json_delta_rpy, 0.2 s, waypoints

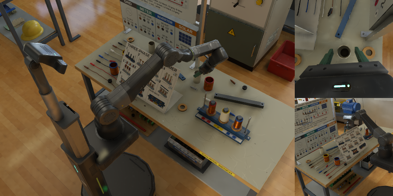R 730 -125 91, -11 53 -84, 98 20 0, 70. Base. Camera -407 -827 1437, 44 46 -77, 68 -73 -5

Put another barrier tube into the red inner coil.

{"arm": {"position": {"x": -0.8, "y": 2.4, "z": -17.7}, "rotation": {"roll": 0.0, "pitch": -0.1, "yaw": 0.0}}}
